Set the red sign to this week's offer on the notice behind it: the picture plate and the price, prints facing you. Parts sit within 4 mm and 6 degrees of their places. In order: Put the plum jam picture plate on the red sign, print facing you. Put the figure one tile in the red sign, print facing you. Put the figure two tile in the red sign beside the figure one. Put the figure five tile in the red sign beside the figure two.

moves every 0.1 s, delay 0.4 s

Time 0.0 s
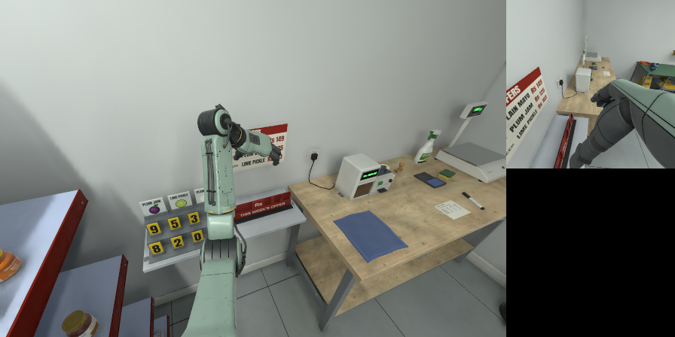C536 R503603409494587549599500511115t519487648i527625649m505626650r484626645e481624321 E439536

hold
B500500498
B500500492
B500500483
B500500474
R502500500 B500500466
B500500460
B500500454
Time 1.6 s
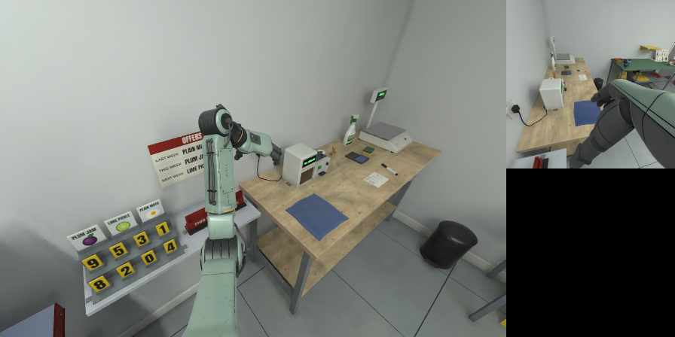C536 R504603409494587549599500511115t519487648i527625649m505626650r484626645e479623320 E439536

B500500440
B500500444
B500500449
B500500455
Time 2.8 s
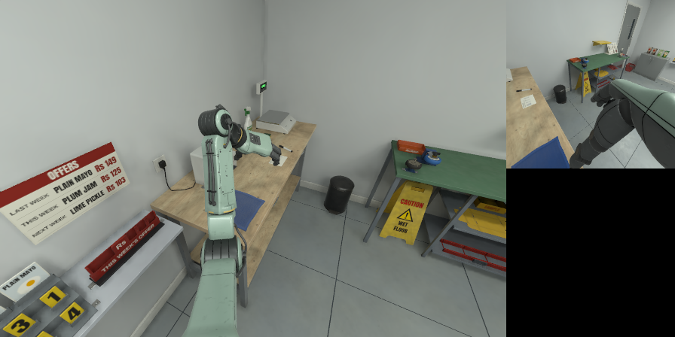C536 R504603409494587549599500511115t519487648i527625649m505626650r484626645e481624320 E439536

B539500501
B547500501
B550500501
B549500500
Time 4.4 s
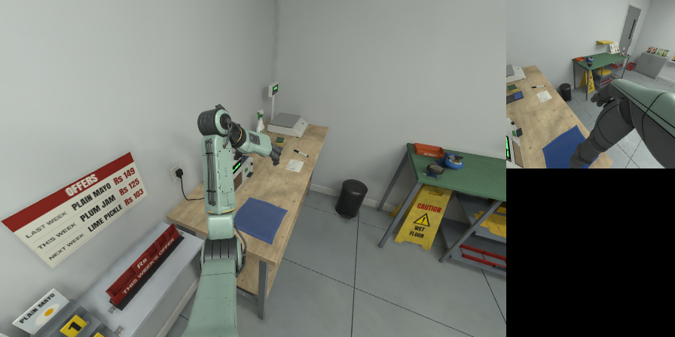C536 R503603409494587549599500511115t519487648i527625649m505626650r484626645e480624321 E439536

E504501
E522505
E551512
E585520
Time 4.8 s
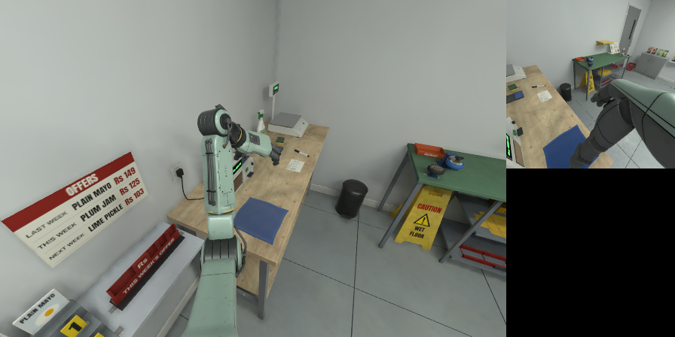C536 R503603409494587549599500511115t519487648i527625649m505626650r484626645e481624321 E439536

E613527
E630531
E633532
E621529
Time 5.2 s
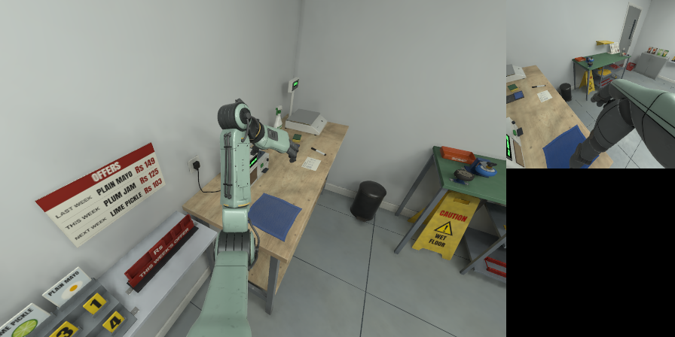C537 R527603407501587550600500498115t519487648i527625649m505626650r484626645e494623322 E446537

E595523
E560515
hold
hold
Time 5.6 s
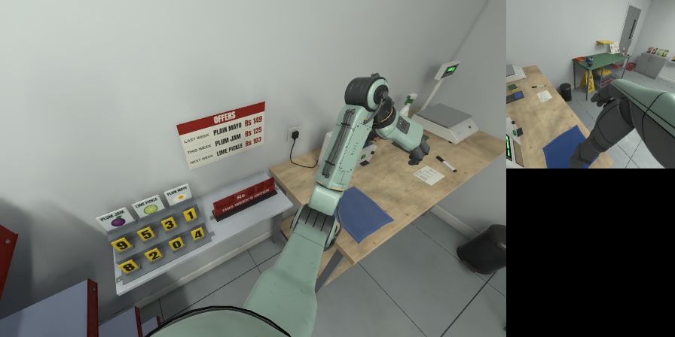C544 R608600375524587544588500452115t519487648i527625649m505626650r484626645e539620316 E474544

hold
hold
hold
hold
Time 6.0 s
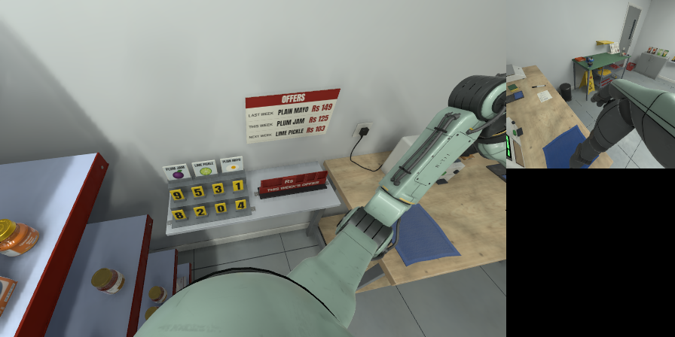C549 R651598331537587533567500426115t519487648i527625649m505626650r484626645e566618298 E493549

R497501500500497499500t500501500i500499500m500499500r500499500
R494502501499494498500t500504501i500496501m500495500r500496500
R490504502498490497500t500507501i500493501m500492500r500492500
R486506502498486495500t500509501i500491500m500490500r500490500
R483507502498484495500t500510500i500490500m500490500r500490500
R483507503497483495500t500511500i500490500m500490500r500490500
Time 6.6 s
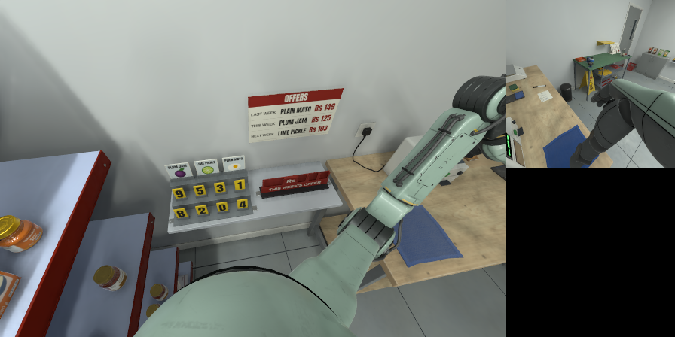C549 R651598330537587534568500426115t519488648i527625649m505626650r484626645e566619298 E494549

R483508503497482494500t500511500i500490500m500490500r500490500
R482508503498482494500t500511500i500490500m500489500r500489500
R481508503498482495500t500511500i500490500m500489500r500489500
R480507504497482495500t500510500i500490500m500489500r500489500
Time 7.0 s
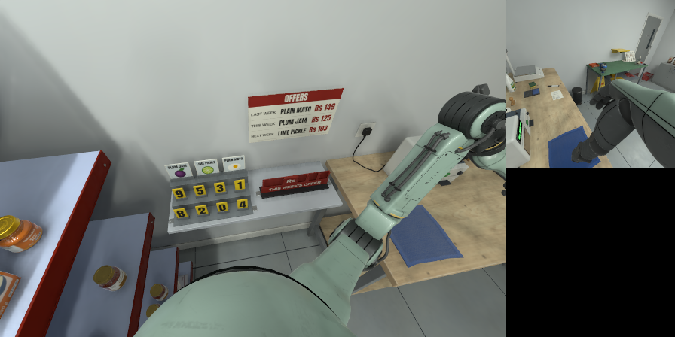C549 R645601331535585538581493441097t520498649i527613650m505614650r484614645e562628294 E494549

R480507504497482495500t500509500i500489500m500490500r500490500
R480508504498482495500t500509500i500489500m500490500r500490500
R479508504498482495500t500509500i500495500m500495500r500495500
R478508504498482494500t500508500i500495500m500495500r500495500
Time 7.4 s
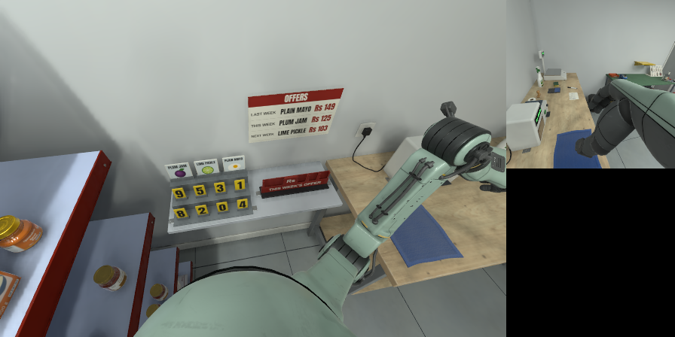C549 R637604333532584543592483466069t520512649i527600650m505600650r484601645e556638288 E494549

R477508504498482495500t500503500i500496500m500496500r500496500
R477508504497482495500i500498500m500499500
R476508505497482495500t500507498i500494499m500497499
R475508506498482495500t500502500i500498500m500499500
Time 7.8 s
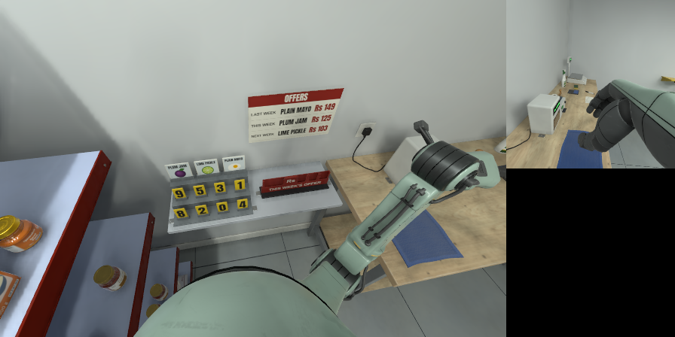C549 R627607336526584548596473494045t520524649i527587650m505588650r484589645e551645281 E494549

R474508506498482495500t500505499i500497499m500498500
R473508505498482495500t500498500i500502500
R471509506498482495500t500498500
R469509507497482495500
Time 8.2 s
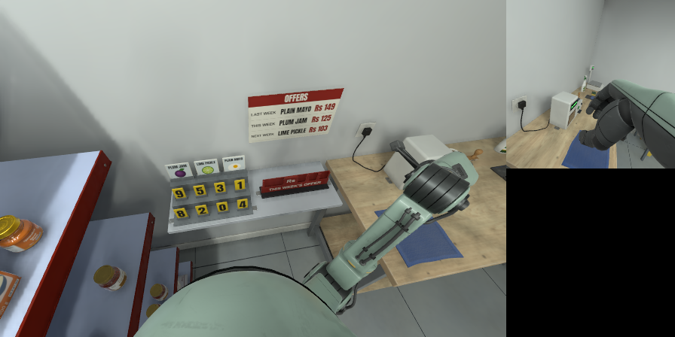C549 R617611338520584550591465522037t520529648i527583650m505585650r484585645e547651275 E494549

R468509507497482495500m500501500
R466509508498482495500
R463509509497482495500
R461509509497482495500
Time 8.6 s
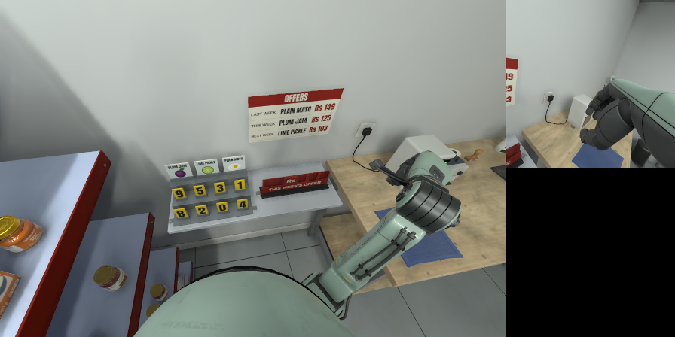C549 R604615341513585552578459547034t520530648i527582650m505583650r484585645e542656270 E494549

R458510509497482495500
R455510511497482495500
R452510511497482495500
R449510512498483496500
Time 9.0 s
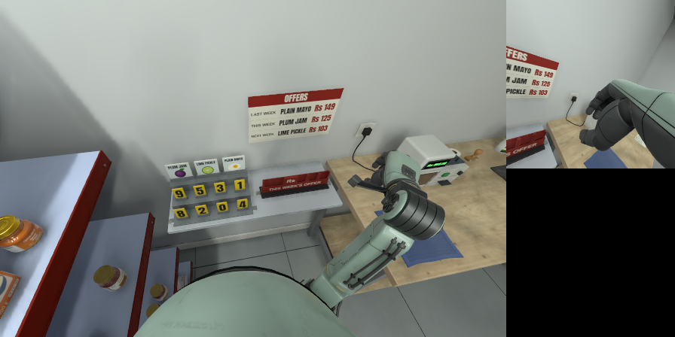C549 R588619344507586550558456568035t520529648i527583650m505584650r484585645e536659268 E494549

R447510512498485496500
R447509512498486496500
R447509512498487497500
R447509512498488498500
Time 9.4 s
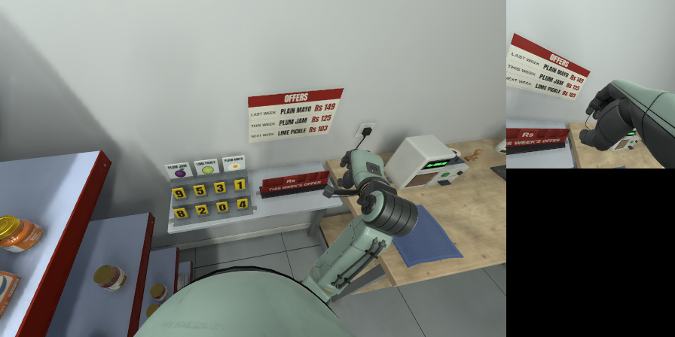C549 R568623349501588547533455583035t520529648i527583650m505584650r484585645e530662267 E494549

R448508512498490498500
R448507512498491498500
R447508512499492498500
R447508512499493499500
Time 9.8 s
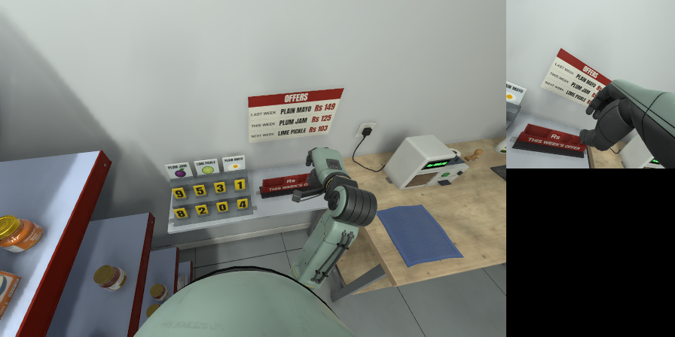C549 R544627354497589545512456589035t520529648i527583650m505584650r484585645e520664267 E494549

R446507511499494499500
R447507511500495499500
R447507512500496499500
R447507512500497500500
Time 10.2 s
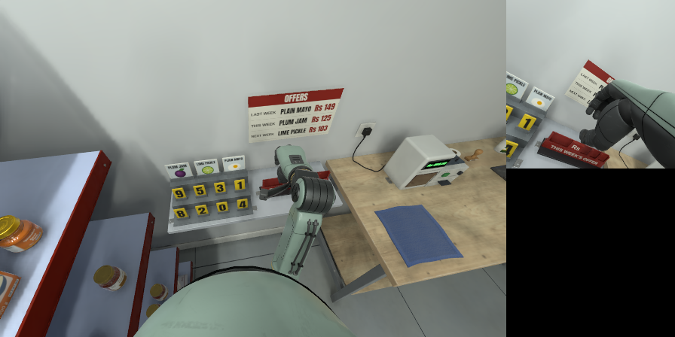C549 R524631359495591541498458591035t520529648i527583650m505584650r484585645e511665268 E494549

R447506512500497500500
R448507511500497500500
R447507511500498500500
R447507511500498500500
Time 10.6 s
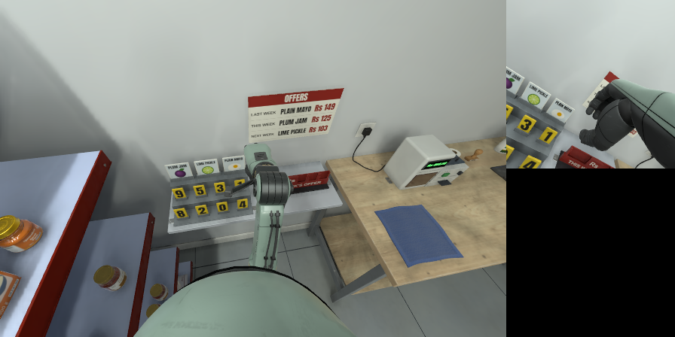C549 R500634364494592540490460591035t520529648i527583650m505584650r484585645e502666268 E494549

R447507512
R448508512
R448509511
R448508511
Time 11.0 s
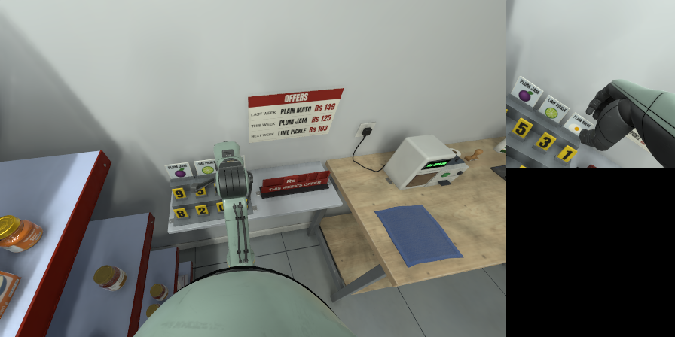C549 R476637369494592539486461591035t520529648i527583650m505584650r484585645e494665270 E494549

R447508511
R448509512
R454509511
R462507509
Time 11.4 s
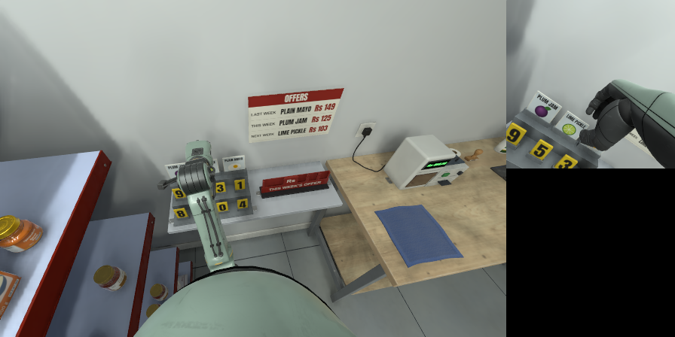C549 R449641375493592538485461591035t520529648i527583650m505584650r484585645e485664273 E494549

R474505506
R485503503
R494501502
R499500501500499500500
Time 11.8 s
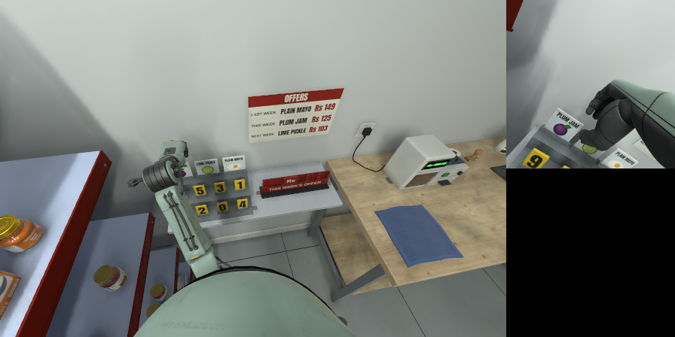C549 R429645380494592538484461591035t520529648i527583650m505584650r484585645e475660277 E494549

hold
hold
R501504505i500499500m500499500r500498500
R501510512t500504500i500496500m500495500r500495500
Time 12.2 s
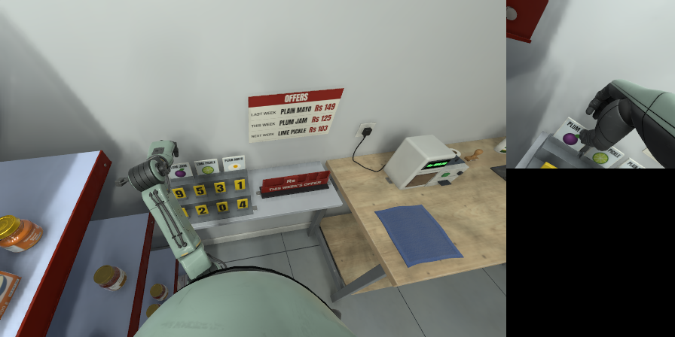C549 R418647382493592539485461591035t520529648i527583650m505584650r484585645e471659278 E494549

R502520520501500501500r500495500
R503528525i500496500m500495500r500495500
R502531521t500503500i500496500m500495500r500495500
R501527514501501500500i500496500m500495500r500495500
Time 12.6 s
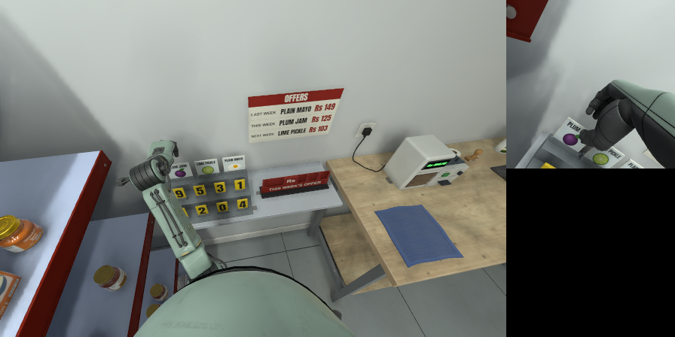C549 R418647382493592539484461591035t520529648i527583650m505584650r484584645e472659279 E494549

R500520507t500503500i500496500m500495500r500495500
R500513502t500503500i500496500m500495500r500495500
R500506500t500503500i500496500m500495500r500495500
Rt500503500i500496500m500495500r500495500
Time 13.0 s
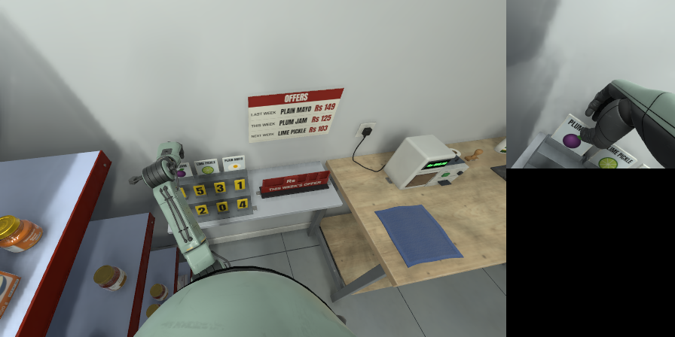C549 R419659392493592539484460590025t520533648i527578650m505577650r484577645e474659280 E494549

Rt500504500i500496500m500495500r500495500
Ri500495500m500495500r500495500
Rt499504500i500495500m500495500r500495500
Rt499504500i500495500m500496500
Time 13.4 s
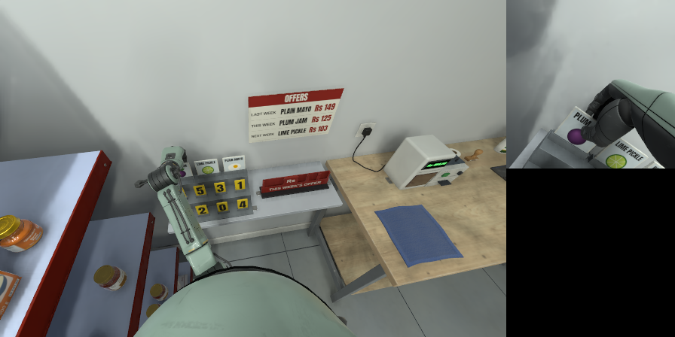C549 R419665394493592540485460590016t520537648i527572650m505571650r484571646e475659279 E494549

Rt500499500i500495500r500499500
Rt501506498i500498499m500499499r500498499
R500499500t501513496i500495497m500497498r500497499
R500493500t501518494i500493496m500496497r500496498
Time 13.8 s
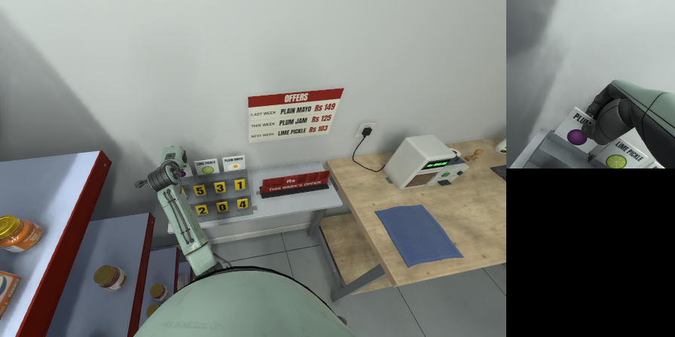C549 R419665394493591540485460590006t520540648i527567650m505564650r484565646e475659279 E494549

R500484500
R500473500m500495498
R501463500
R502453500i499492497
